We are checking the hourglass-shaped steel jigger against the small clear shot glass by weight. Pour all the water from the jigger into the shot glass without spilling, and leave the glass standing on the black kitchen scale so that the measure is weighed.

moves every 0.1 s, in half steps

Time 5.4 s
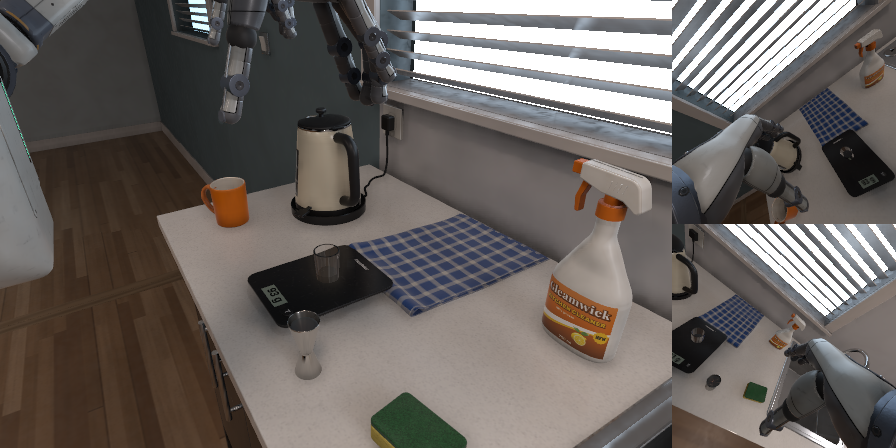C528 R490518343501600500587499550096t515488623i521606624m504606625r487607622l472604602e445498273 L467514428499600500413499450096t515512623i521394624m504394625r487393622l472396602e400485463

hold
R500504500 L500504500
R500516500e500516500 L500516500e500516500
R500530500e500530500 L500530500e500532500
R500542500e500542500 L500542500e500542500
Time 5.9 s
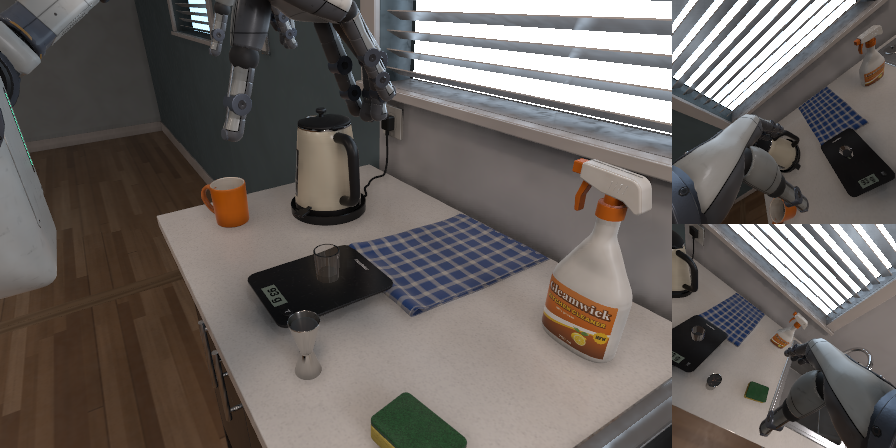C528 R490523343501600500587499550096t515488623i521606624m504606625r487607622l472604602e446502273 L467518428499600500413499450096t515512623i521394624m504394625r487393622l472396602e400488463

R500552500e504552499 L500552500e499546502
R500552500e504552499 L500552500e499546502
R500544500e500546500 L500544500e500544500
R500542500e500544500 L500542500e500544500
R500542500e500544500 L500542500e500542500
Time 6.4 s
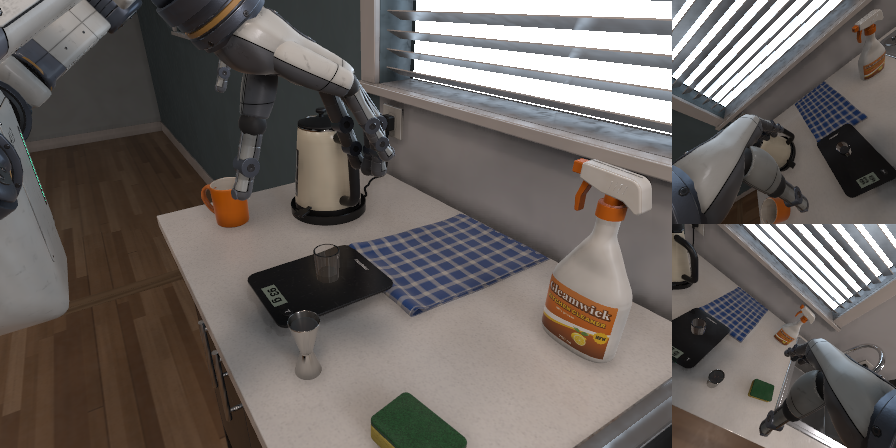C528 R490535343501600500587499550096t515488623i521606624m504606625r487607622l472604602e446515273 L467531428499600500413499450096t515512623i521394624m504394625r487393622l472396602e400500463

R500544500e500544500 L500544500e500544500
R500544500e498544499 L500544500e500544500
R500544500e498542499 L500544500e500544500
R500538500e498538499 L500538500e500540500
R500530500e496528501 L500528500e501536498
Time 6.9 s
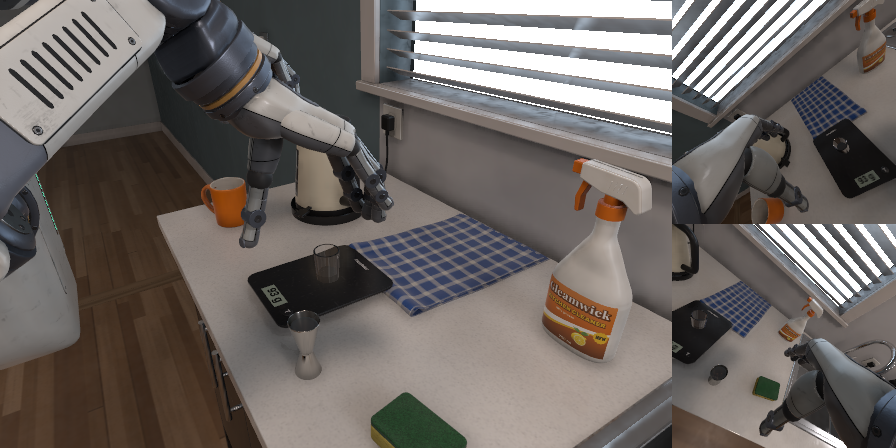C528 R490547343501600500587499550096t515488623i521606624m504606625r487607622l472604602e446526273 L467542428499600500413499450096t515512623i521394624m504394625r487393622l472396602e400512463

R500516500e496514501 L500516500e501522496
L500504500
hold
hold
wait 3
Ri501500500r500487501l500497502
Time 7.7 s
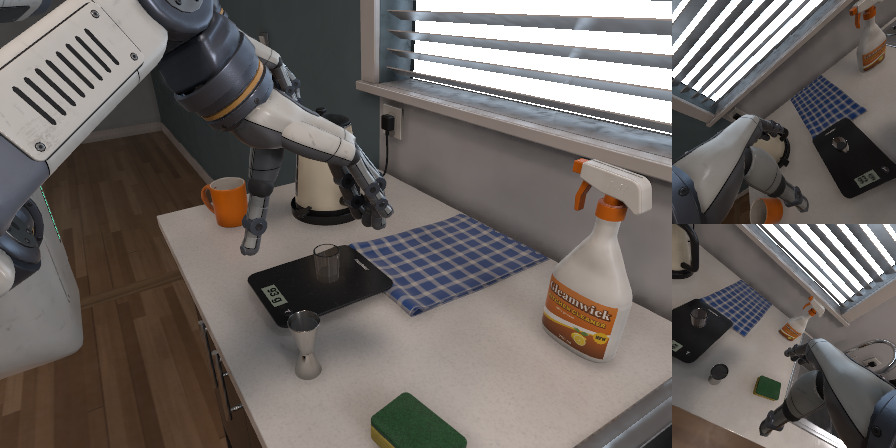C528 R490548343501600500587499550096t515488623i521606624m504606625r487607622l472604602e445528273 L467543428499600500413499450096t515512623i521394624m504394625r487393622l472396602e400515463

Ri502500500m501500500r500460494l502476507
Rm502500500r502439468l506444494
Rm502500500r503449451l507439465
Ri501500500r502475453l504462454
Rr501495474l501490464
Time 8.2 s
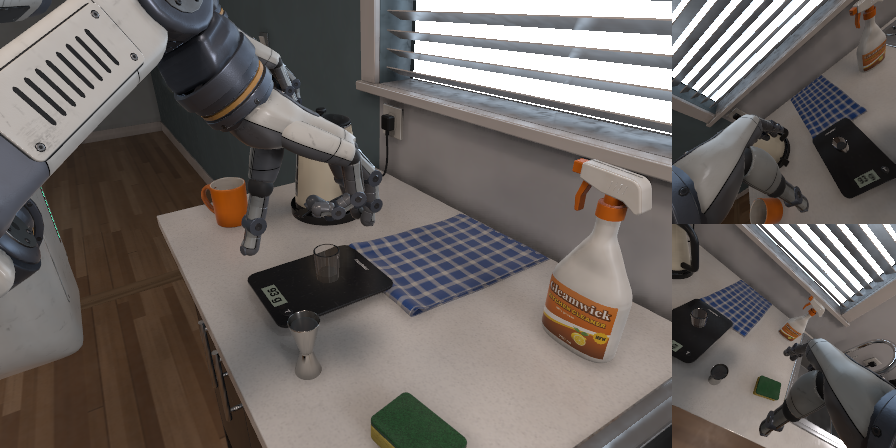C528 R490548343501600500587499550096t515488623i523606624m506606625r490540576l479538575e445528273 L467544428499600500413499450096t515512623i521394624m504394625r487393622l472396602e400515463

Rl500501488
Rt500502501i500497501m500498500l501501495
R499506498506502502500t500512501i500485501m500488500r500500499
R497512495512504503500
R497516495515504504500t500513501i500489500m500488500
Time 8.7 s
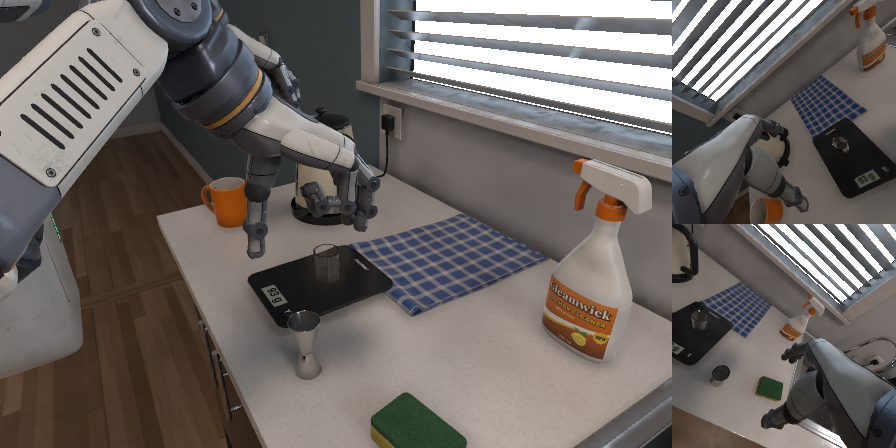C528 R489549343500600505588498548082t515497624i524592626m506597625r490540566l479539560e448534272 L467543428499600500413499450096t515512623i521394624m504394625r487393622l472396602e400515463

R498516499515502504500t500512500m500488500e573626535
R498516501513502504500t500506500i500496500m500494500
R497518497513504504500t500504500i500496500m500495500
R495520495517506505500t500502500i500496500m500497500e517578530
R496528493525508507500t500505500i500499500l500500499e496584524
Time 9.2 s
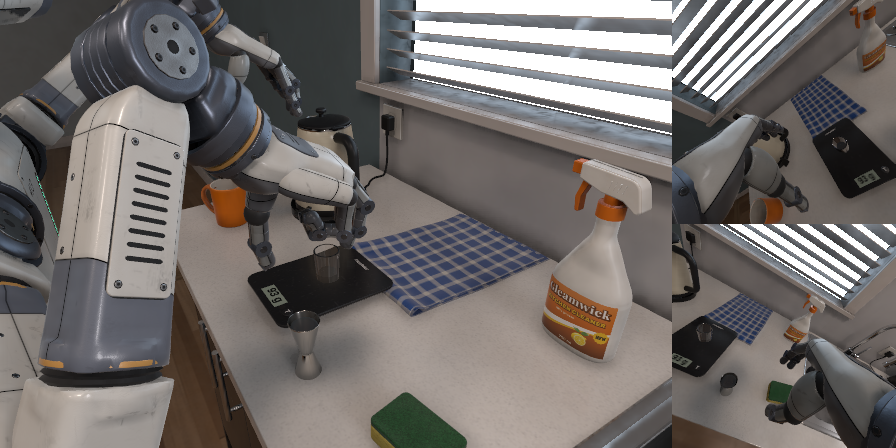C528 R488554343497598521590494544064t515507625i524586626m506586625r490540566l479539560e461562282 L467543428499600500413499450096t515512623i521394624m504394625r487393622l472396602e400515463

R496536493531510509500t500501500i500499500e480594521
R494538492533510509500t500506500i500497500m500496500r500501499e464590517
R492540492535510510500t500499500i500499500m501500500r500501500e452584516
R493538494535510510500m500501500e440576513
R495538496535510510500m500502500e433568510
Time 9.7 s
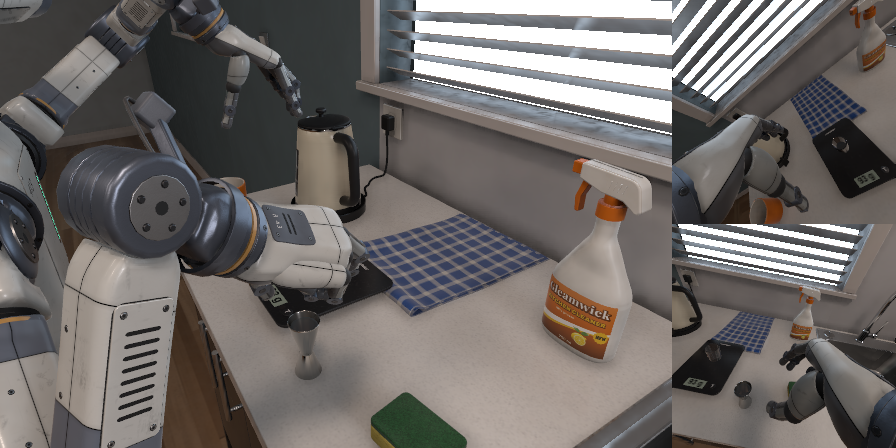C528 R487563341492586551594490532059t515510625i523584626m506584625r490541566l479539559e450586287 L467544428499600500413499450096t515512623i521394624m504394625r487393622l472396602e400515463

R495538496535510510500e428562513
R495538496535510510500e430564528
R494538498533510509500
R494538500533510509500
R494538500535510510500
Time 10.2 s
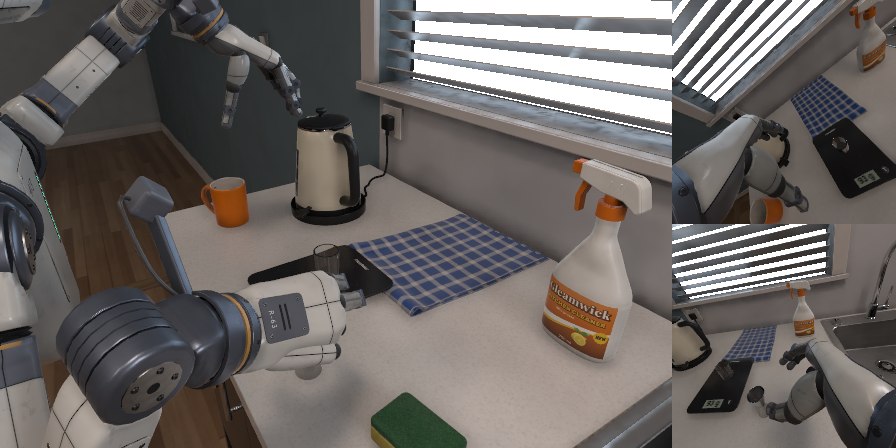C528 R485573341491564576598490520060t515509625i524584626m506585625r490541566l479539559e432603296 L467543428499600500413499450096t515512623i521394624m504394625r487393622l472396602e400515463

R495538503535510510500
R496540505533510509500
R495540509535510510500
R495538511535510508500e432518552
R494538513535510510500e428508542
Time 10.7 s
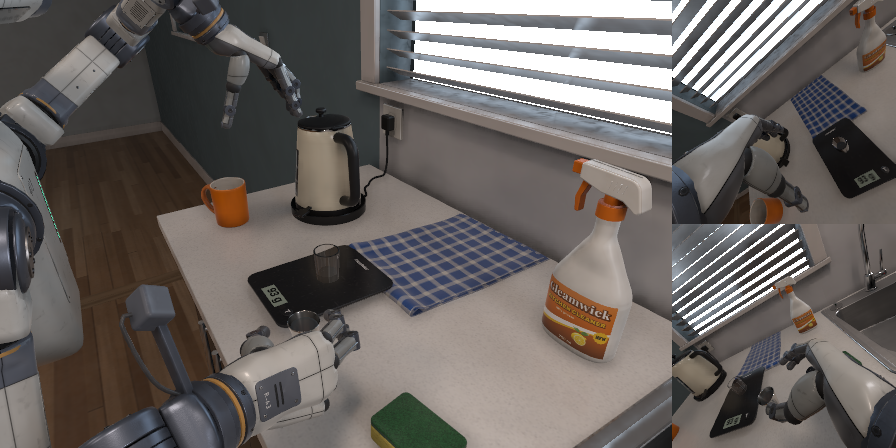C528 R484583343495536593600494507060t515509625i524584626m506585625r490541566l479539559e414613312 L467544428499600500413499450096t515512623i521394624m504394625r487393622l472396602e400515463

R496536515535510510500e431500533
R498530516531508509500e439496525
R499522512521506506500e458496515
R500512508512504503500e477496508
R501506504506502502500e489498503
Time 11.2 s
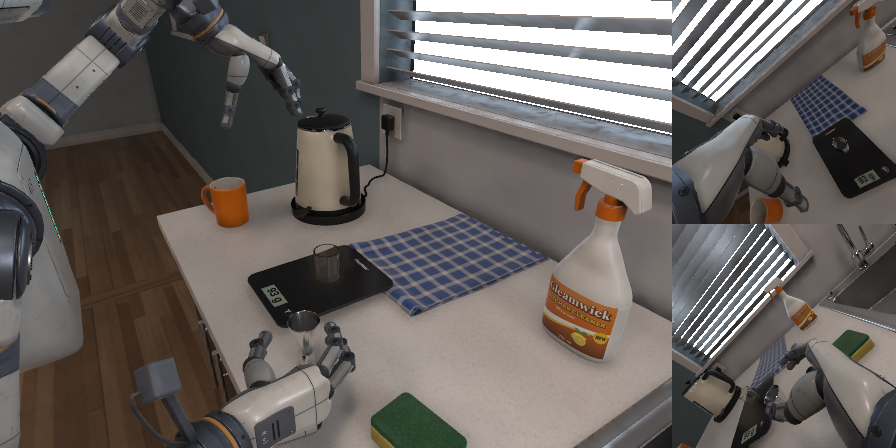C528 R484589347500513599600500500060t515509625i524584626m506585625r490541566l479539559e401612318 L467544428499600500413499450096t515512623i521394624m504394625r487393622l472396602e400515463

hold
hold
R501514513e488498497
R501528525e479494494
R500540537e472490494
